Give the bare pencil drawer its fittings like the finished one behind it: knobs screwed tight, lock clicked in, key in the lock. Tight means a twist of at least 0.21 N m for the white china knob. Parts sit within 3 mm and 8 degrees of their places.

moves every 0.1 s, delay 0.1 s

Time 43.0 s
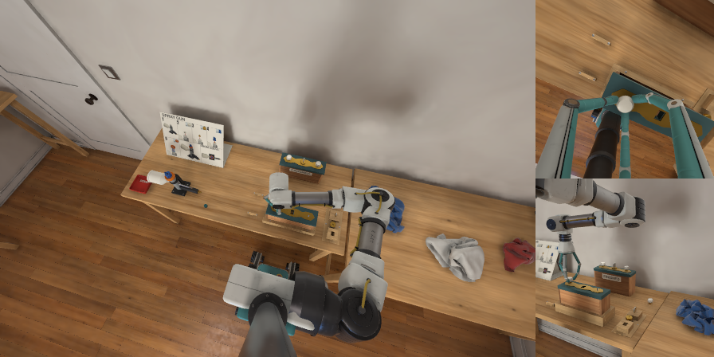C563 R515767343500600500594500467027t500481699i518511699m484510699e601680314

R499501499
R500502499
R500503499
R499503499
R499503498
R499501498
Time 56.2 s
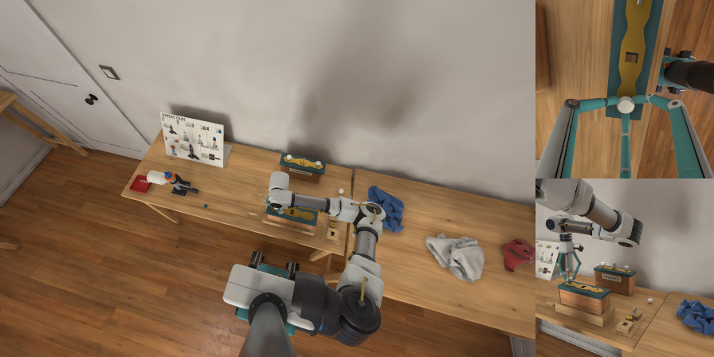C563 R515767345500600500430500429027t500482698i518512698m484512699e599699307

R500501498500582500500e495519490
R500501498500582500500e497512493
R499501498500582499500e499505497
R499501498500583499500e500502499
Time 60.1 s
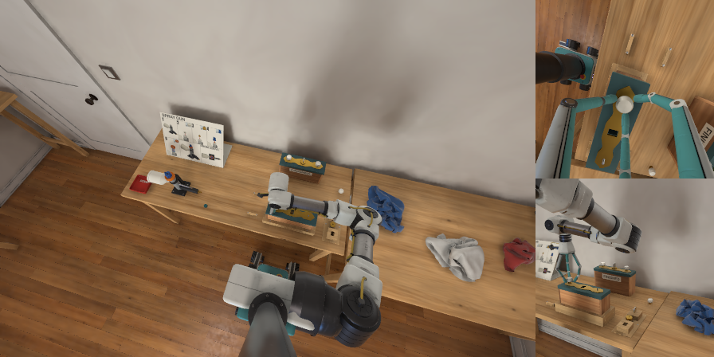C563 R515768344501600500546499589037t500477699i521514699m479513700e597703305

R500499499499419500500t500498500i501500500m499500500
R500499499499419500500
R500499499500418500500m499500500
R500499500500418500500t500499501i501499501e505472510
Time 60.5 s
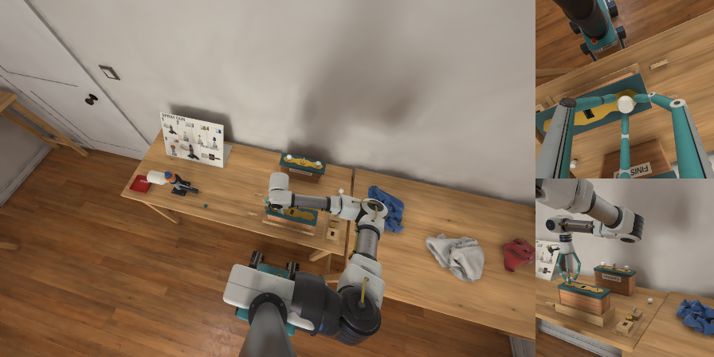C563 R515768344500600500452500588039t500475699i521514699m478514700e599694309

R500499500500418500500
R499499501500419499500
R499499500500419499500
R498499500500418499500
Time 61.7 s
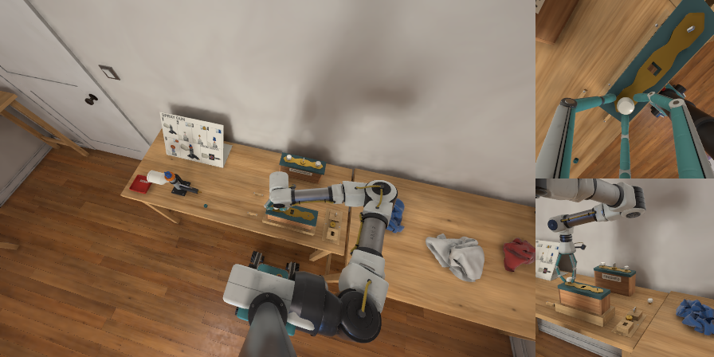C563 R515767345500600500501500400039t500474700i522513700m478514700e599671318

R498499499500418500500
R498499498500419500500
R498499498500434500500
R499499499500458500500
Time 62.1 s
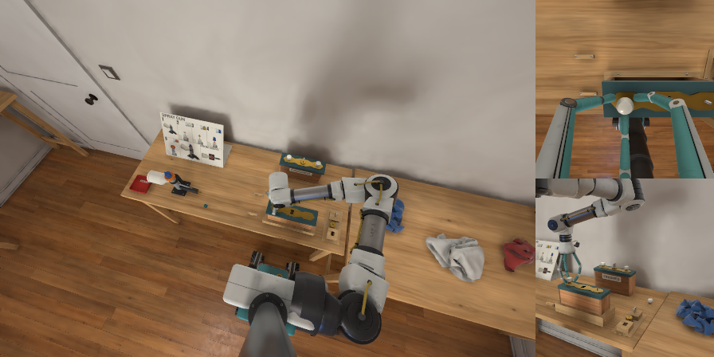C563 R515767345500600500570500429039t500474700i522513700m478514700e597664320

R499499499500479500500
hold
hold
hold
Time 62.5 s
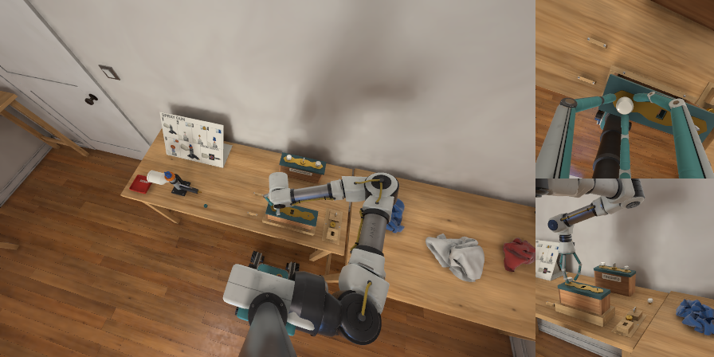C563 R515767344500600500591500459039t500474700i522513700m478514700e596662320

Rt500501500i499499500m501499500
R499499499500502500500t500506500i495497500m505497500
R499499499500507500500
R499499499500527500500t500506500i495497500m505497500
R499498500500549500500t500501499i498499499m500499499
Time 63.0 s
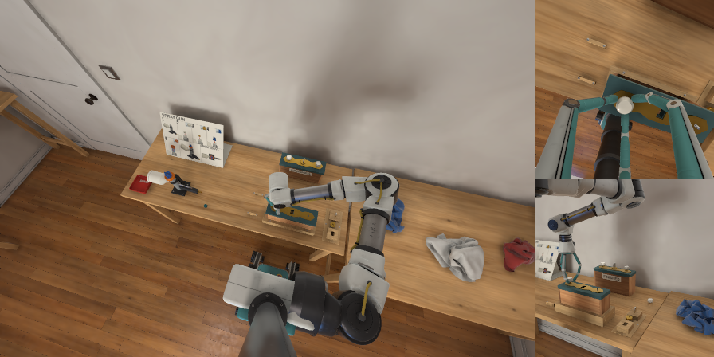C563 R515767344500600500590500455031t500479700i519511700m481512700e597662320

R499498500500567500500t500509497i489495496m510493496e504515496
R499498500500576500500t500516494i480490492m519487492
R499498499500579500500m519486493
R499498499500580500500t500514496
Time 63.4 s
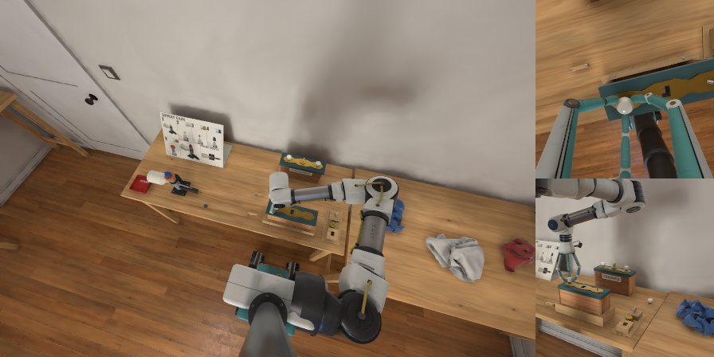C563 R515767344500600500541500409028t500481699i517509699m482512699e598666319

R499498499500580500500i481491493e505518494
R499498499501581499500m518485493
R499498499501581499500i480492493
R499498499501581500500
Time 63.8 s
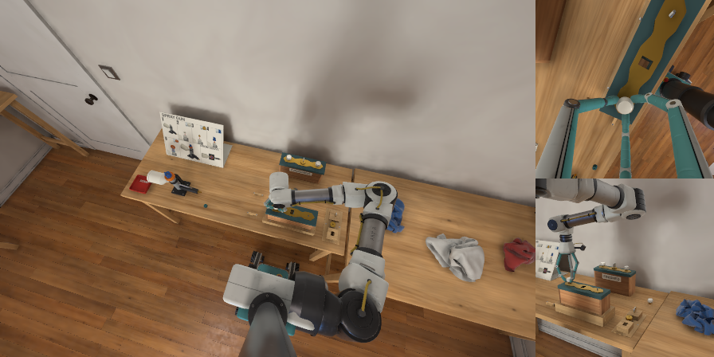C563 R515767344500600500457500410027t500481699i517509699m483512699e599672317

R500498499500581500500
R500498499500581500500
R499498499500581500500t500515495i478490492m520483491e502521492
R499498499500581500500t500513496i480491493m518484492
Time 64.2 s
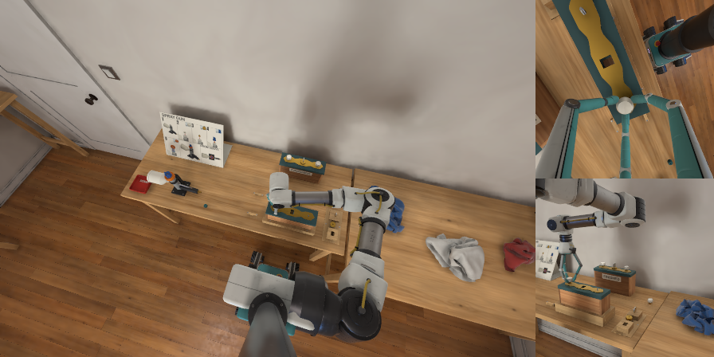C563 R515767344500600500403500474027t500481699i517510699m482512700e600680315

R499498499501581500500
R499498499501581500500i481492493
R499498499500581500500
R499499499500581500500t500515495i478490492m521483491e498524490
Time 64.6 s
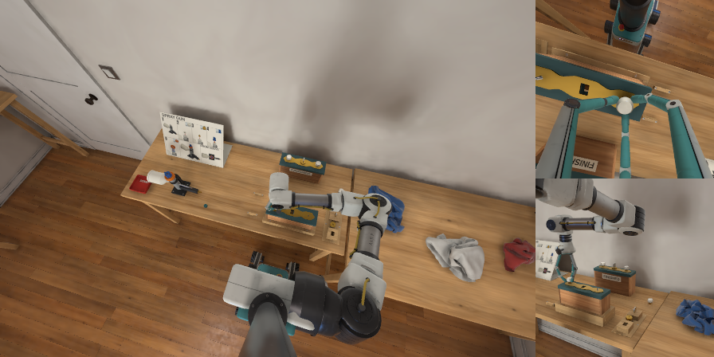C563 R515767344500600500418500557027t500481699i517510699m482512700e600687312

R499498499500581500500t500514496i479491493m519484492
R499498499500581499500
R499498499500581500500t500516495i476490491m522482490
R499499499500580500500t500519494i474488490m524481489e494527487
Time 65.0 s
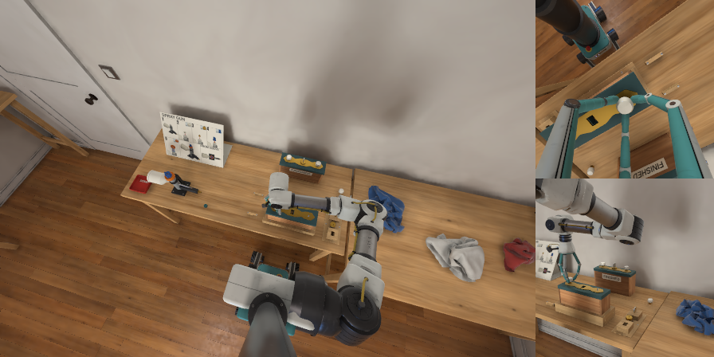C563 R515767344500600500491500600027t500481699i517510699m482512699e599695309

R499499499501580500500t500520493i473488489m526480488
R499499499500581499500
R499499499500581499500e489529486
R499498499500577500500
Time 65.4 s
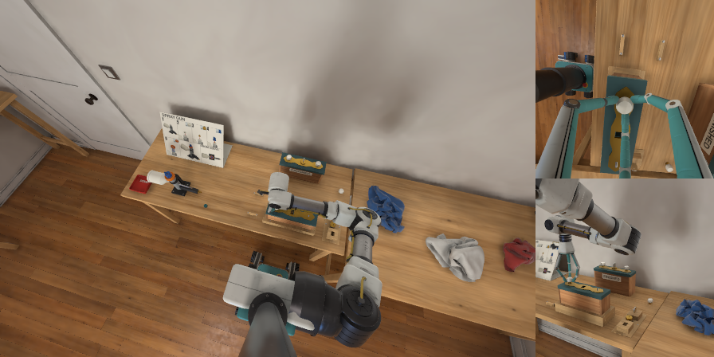C563 R515767344500600500570500571027t500481699i516510699m482511699e597704304

R499498499501556500500
R499498499501533500500
hold
hold
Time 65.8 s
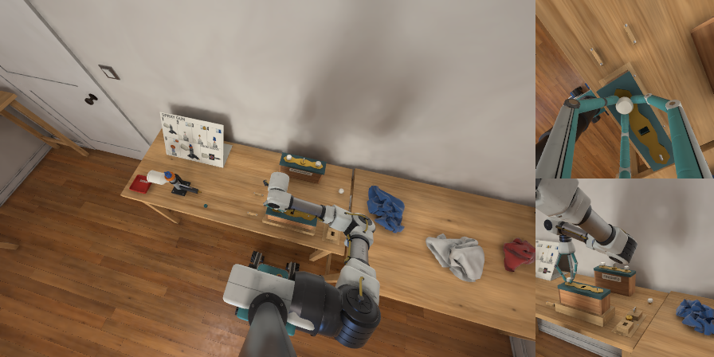C563 R515767344500600500597500523027t500481699i516509699m482511699e594711301

hold
Rt500517495i477491492m522483491
Rt500510497i486495495m513489495
R499498498500499500500t500503499i495498499m505496499
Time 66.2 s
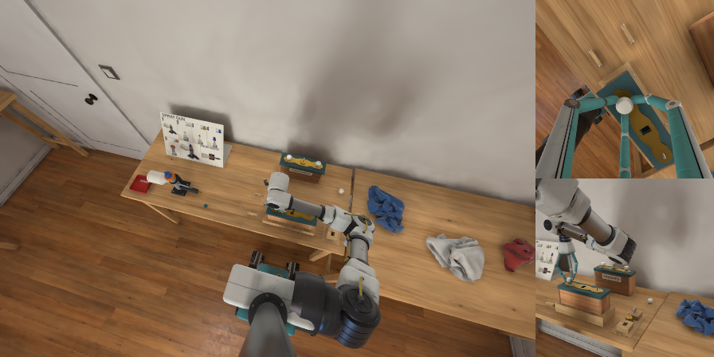C563 R515767344500600500598500518027t500481699i516510699m482511700e593712300

R499498498500493500500t500499500i501500500m500501500
R499498498500473500500t500499500m499501500
R499498498500450499500t500499500i501501500m499501500e510478511
R499498498500433499500t500498500i501501500m498501500
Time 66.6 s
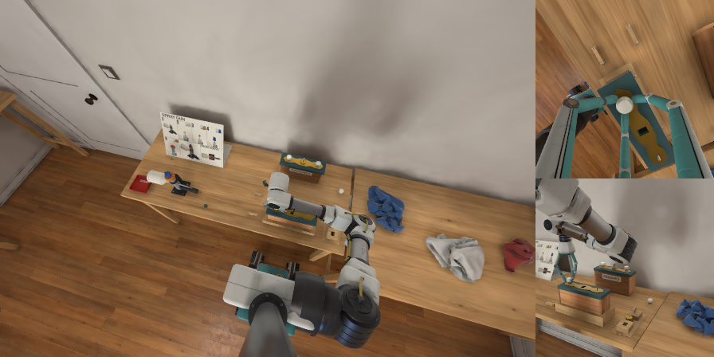C563 R515767344500600500595500532032t500478699i518511700m480512700e594711301

R499498498499424499500t500496500i504502500m497502500
R499499498499421500500t500496500m497501500
R500499498499420500500e511469514
R500499499499420500500
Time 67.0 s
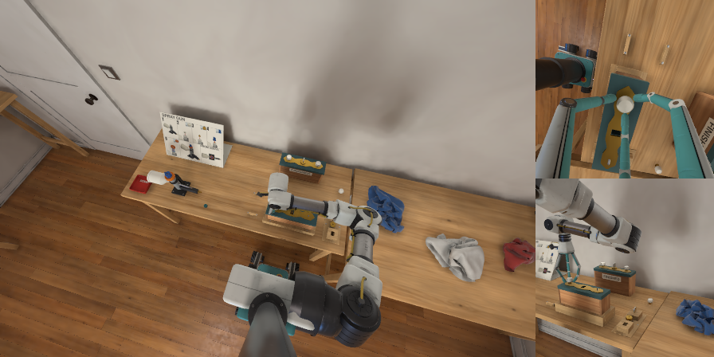C563 R515767344501600500543500590039t500474699i522513700m477513700e597703305

R500499499499420500500
R500499500500419500500
R500499499500419500500
R500499500500419500500e505471510
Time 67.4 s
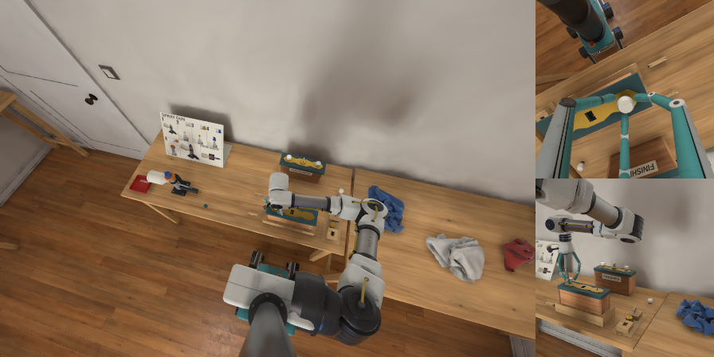C563 R515767344500600500459500591040t500474699i522514700m477513700e599694309

R499499500499419499500
R499499500500419499500
R499499500499419500500
R499499500499420500500
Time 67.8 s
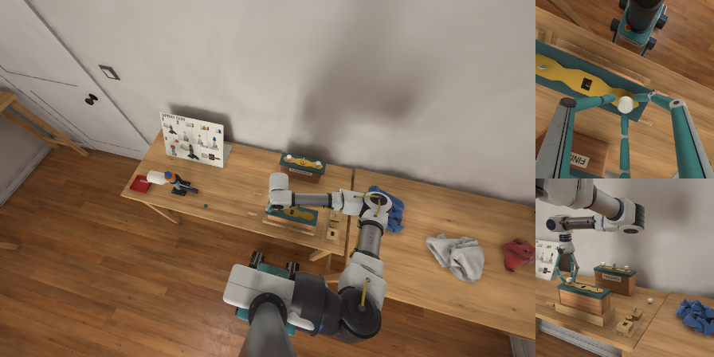C563 R515767344501600500404501527040t500474699i522514700m477513700e600685313

R499499500499420500500
R498499500500419500500e499475508
R498499500500419500500
R498499500500419500500
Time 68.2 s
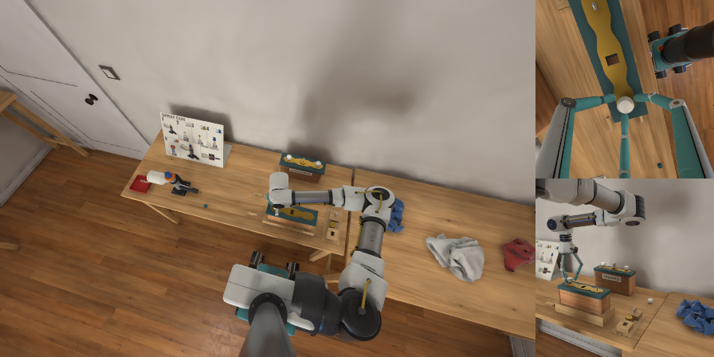C563 R515767344500600500417500444040t500474699i522514700m477513700e600678315

R498499500500419500500
R498499500500419500500
R498499499500419500500
R498499499500419500500e495479506
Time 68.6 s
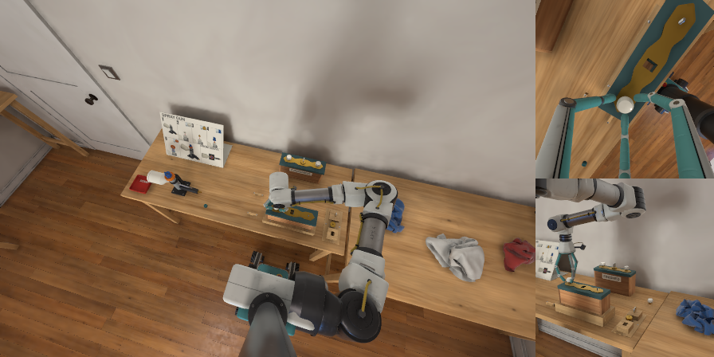C563 R515767344500600500479500402040t500474699i522514700m477513700e599671317

R498499499500419500500
R498499499500420500500
R498499499500424500500
R498499498500444500500
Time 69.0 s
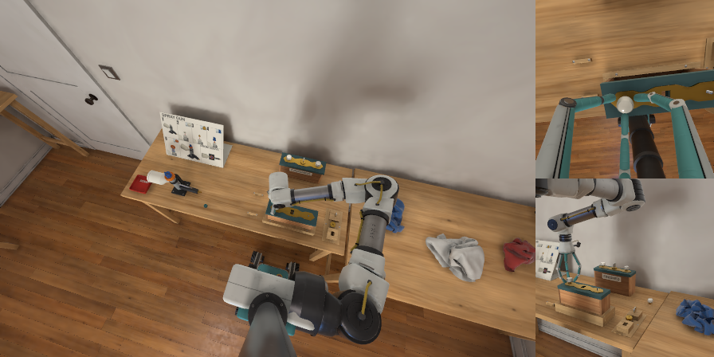C563 R515767344500600500569500428040t500474699i522514700m477513700e597665319

R499499499500467500500
R499499499500485500500
hold
hold
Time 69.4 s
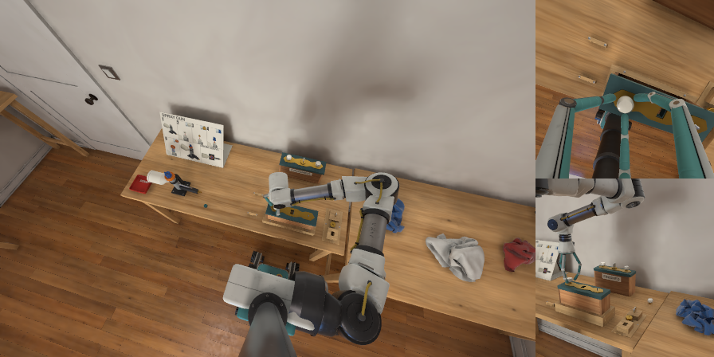C563 R515767344500600500591500460040t500474699i522514700m477513700e597662320

hold
hold
R499499499500502499500t500502500i497497499m503498499
R499499499500507499500t500505500i495496499m505497499
R499500500500527500500i495497500m505497500
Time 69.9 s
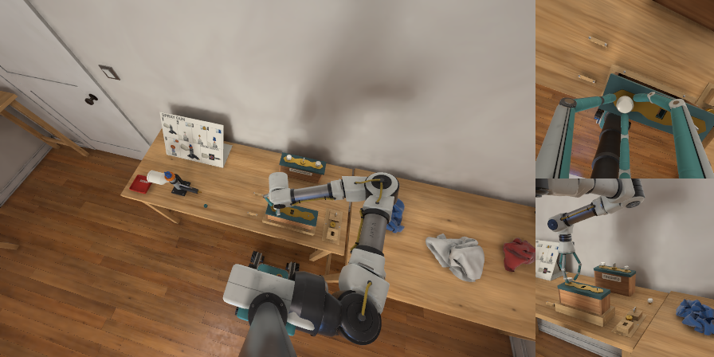C563 R515767344500600500591500460037t500475699i521512699m478512699e596662320

R499500500500550500500t500505500i496498500m504498500e504510497
R499500500501567500500t500505500i500501500m499500500
R499500500501576500500t500501500i498499499m501498499
R500500500501579500500t500507497i488494496m511492496
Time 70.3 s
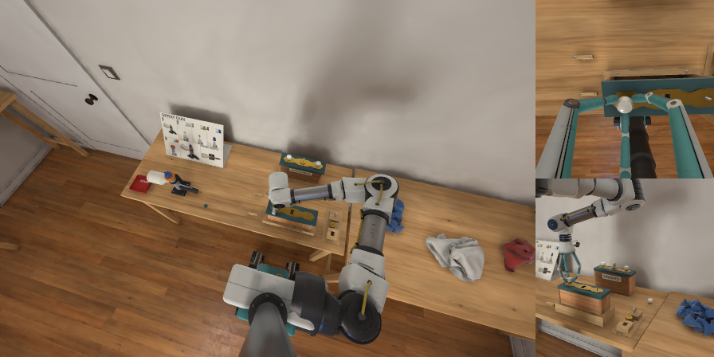C563 R515767344500600500560500420031t500480700i519511700m481512700e597664320

R500500499500580500500t500514495i477488492m522487492
R500499499500581500500t500520493i471486489m528484489
R500499499500581500500i472487489e505520493
R500499499500581500500i472488489
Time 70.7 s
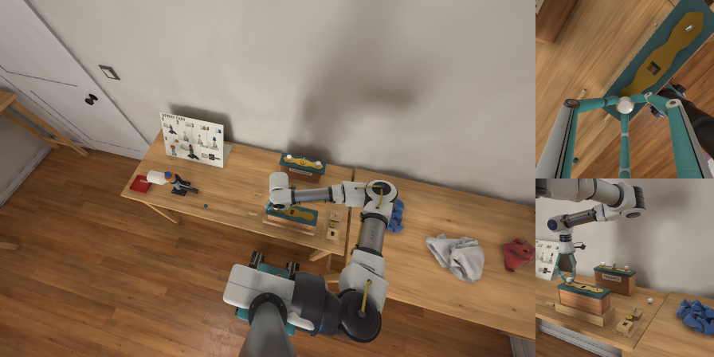C563 R515767344500600500479500402027t500481698i518509699m482511699e599671318

R500499499501581500500t500518494
R500499499501581500500
R499499499501581500500e503521492
R499498499500581500500
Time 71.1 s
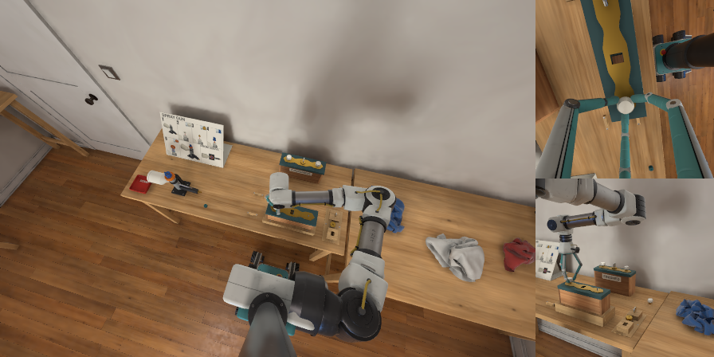C563 R515767344500600500411500453027t500482698i518509699m482511699e600678315

R499499499500581500500
R499499499500581500500
R499499498500581500500i471489489
R499499498500581500500e499524490
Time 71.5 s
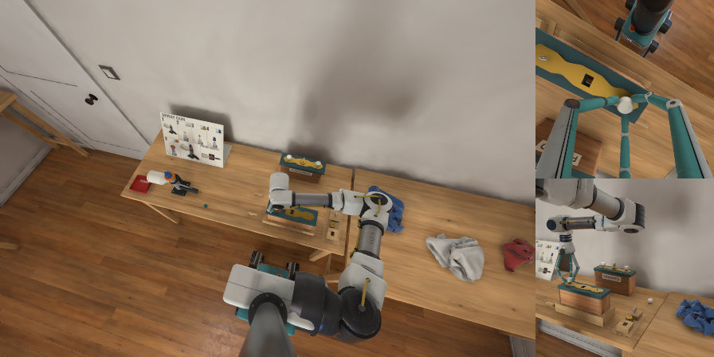C563 R515767344500600500407500538027t500482698i518509699m482511699e600685313

R498499498500581500500
R498499499500581500500
R498498499500581499500
R498498499500581499500e494526489
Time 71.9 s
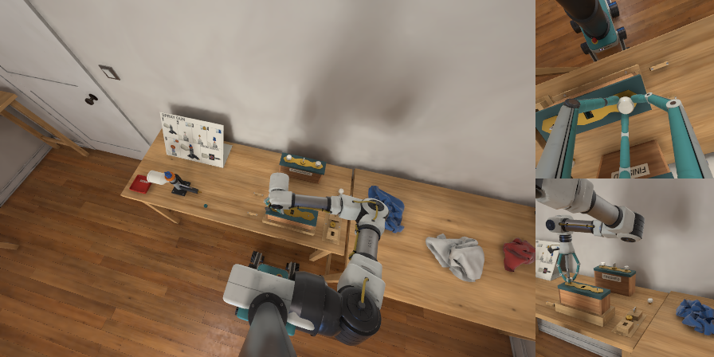C563 R515767343500600500459500591027t500482698i518509699m482511699e600693309

R499499499500581499500
R499499499501581500500
R499499500501581500500t500517494i471490489m528485489e492528486
R499499500501581500500
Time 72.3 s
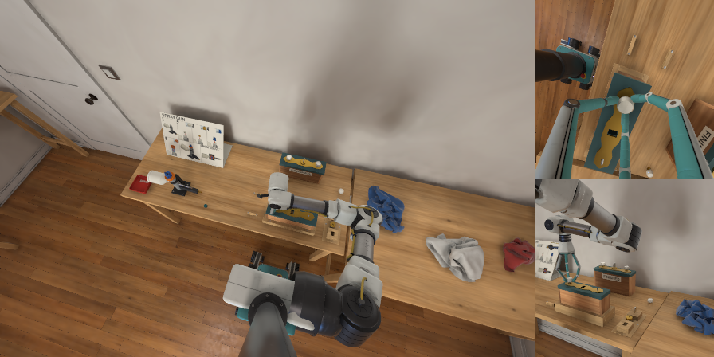C563 R515767343500600500553500585027t500482698i518509699m482511699e598702306

R499499500500577500500
R499498500500557500500
R500498499i470491489m527486489
hold
